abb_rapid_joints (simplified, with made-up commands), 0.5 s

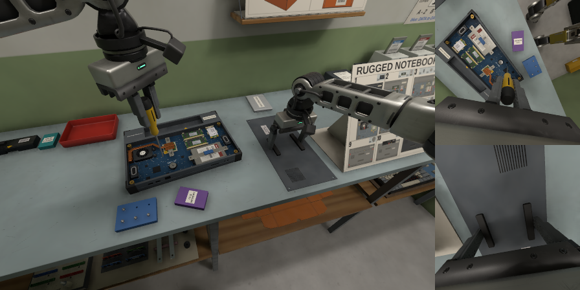R joints 75 36 -86 68 -99 81 19, 545 -248 865, 0 0 -100, -23 97 0, 106. L joints 102 37 -87 103 -77 98 -53, 420 129 1079, 0 -2 -100, -86 50 0, 21. Torso joints 433. Base. Camera 120 -2 1306, 69 -2 -72, -3 -100 0
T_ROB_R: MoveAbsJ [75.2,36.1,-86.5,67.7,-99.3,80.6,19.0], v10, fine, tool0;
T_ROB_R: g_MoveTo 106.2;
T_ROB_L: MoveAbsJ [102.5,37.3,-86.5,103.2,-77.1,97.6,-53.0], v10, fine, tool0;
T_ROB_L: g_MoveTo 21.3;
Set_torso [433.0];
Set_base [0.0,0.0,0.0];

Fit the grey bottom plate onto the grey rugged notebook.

T_ROB_R: MoveAbsJ [76.0,36.7,-86.1,68.7,-98.8,81.7,19.2], v10, fine, tool0;
T_ROB_R: g_MoveTo 93.5;
T_ROB_L: MoveAbsJ [103.5,37.1,-85.9,102.7,-76.1,98.6,-52.8], v10, fine, tool0;
T_ROB_L: g_MoveTo 0.0;
Set_base [-0.1,0.0,0.0];
